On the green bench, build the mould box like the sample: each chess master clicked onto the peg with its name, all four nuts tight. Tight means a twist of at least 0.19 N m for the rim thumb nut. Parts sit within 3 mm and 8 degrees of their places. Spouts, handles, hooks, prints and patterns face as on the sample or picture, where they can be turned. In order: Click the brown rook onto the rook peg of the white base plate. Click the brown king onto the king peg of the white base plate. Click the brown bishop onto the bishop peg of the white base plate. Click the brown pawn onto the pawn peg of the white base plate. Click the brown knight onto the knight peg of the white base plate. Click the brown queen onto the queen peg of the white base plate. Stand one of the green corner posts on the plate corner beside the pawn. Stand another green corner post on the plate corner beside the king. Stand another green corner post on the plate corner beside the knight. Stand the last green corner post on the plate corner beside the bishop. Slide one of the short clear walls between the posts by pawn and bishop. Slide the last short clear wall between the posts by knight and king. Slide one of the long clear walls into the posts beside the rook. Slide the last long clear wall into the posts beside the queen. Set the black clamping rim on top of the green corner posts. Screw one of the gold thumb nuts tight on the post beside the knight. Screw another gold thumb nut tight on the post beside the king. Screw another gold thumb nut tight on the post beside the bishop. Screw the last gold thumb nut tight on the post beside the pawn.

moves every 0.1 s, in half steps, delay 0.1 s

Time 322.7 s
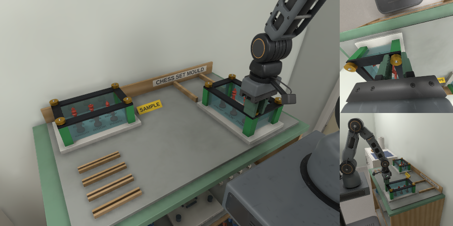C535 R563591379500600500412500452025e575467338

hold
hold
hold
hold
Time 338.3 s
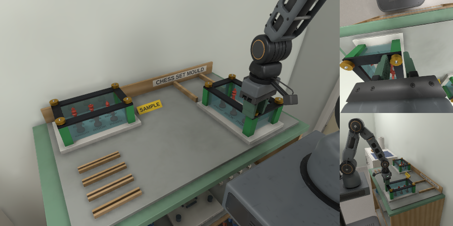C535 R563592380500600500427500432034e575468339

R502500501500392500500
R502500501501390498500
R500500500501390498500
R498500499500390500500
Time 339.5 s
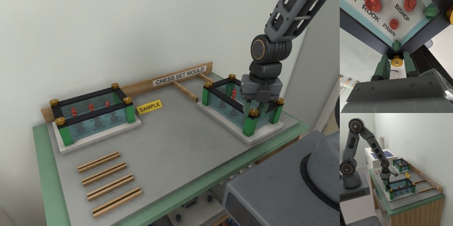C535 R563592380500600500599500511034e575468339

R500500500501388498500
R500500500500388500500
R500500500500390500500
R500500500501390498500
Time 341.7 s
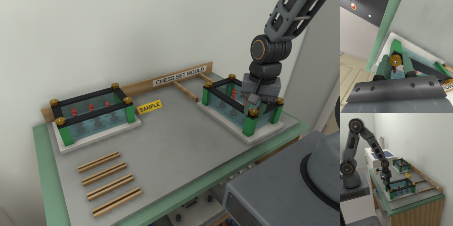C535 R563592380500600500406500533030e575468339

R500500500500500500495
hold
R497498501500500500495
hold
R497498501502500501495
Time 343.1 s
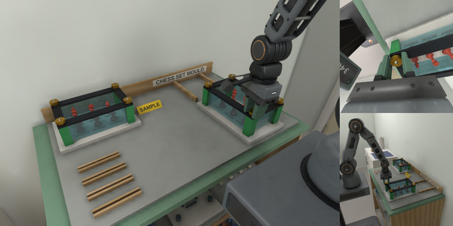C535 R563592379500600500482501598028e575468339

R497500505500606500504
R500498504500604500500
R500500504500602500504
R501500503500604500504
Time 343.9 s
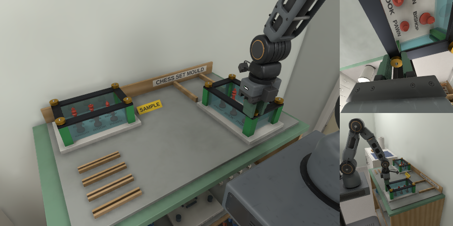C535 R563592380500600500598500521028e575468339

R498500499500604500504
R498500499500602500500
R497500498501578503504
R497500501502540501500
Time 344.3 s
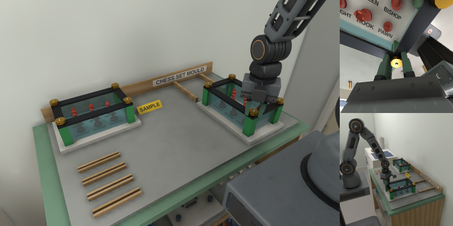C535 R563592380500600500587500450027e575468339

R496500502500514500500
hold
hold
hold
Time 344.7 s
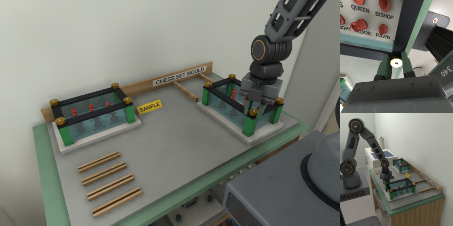C535 R563592380500600500581500441027e575468339

hold
R496500502500500500513
hold
hold
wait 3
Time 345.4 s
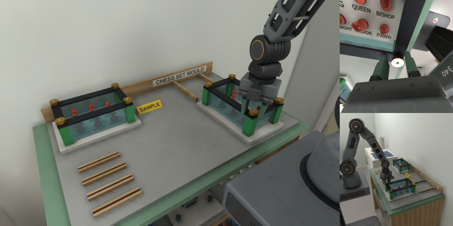C535 R563592380500600500581500441040e575468339

R500488500
R501470498
R502448497
R502428492
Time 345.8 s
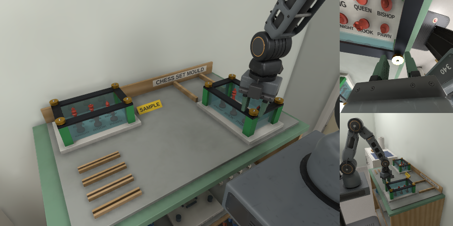C535 R563587380500600500581500441040e577466333

R505430484
R507454474
R507478476
R505492489
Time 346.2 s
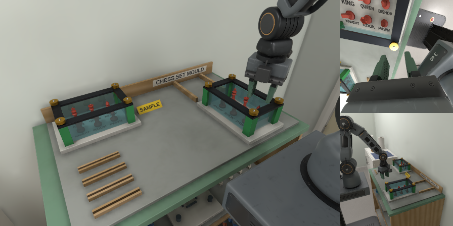C535 R564575376500600500581500441040e581463319

hold
hold
hold
hold
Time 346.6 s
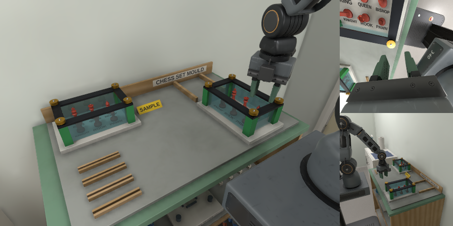C535 R564574375500600500581500441040e581463319

hold
hold
hold
hold
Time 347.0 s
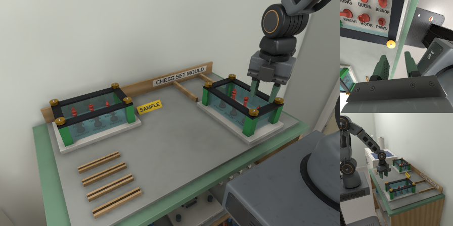C535 R564574375500600500581500441040e581463319

hold
hold
hold
hold
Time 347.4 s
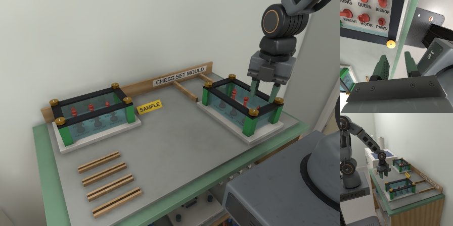C535 R564574375500600500581500441040e581463319

done
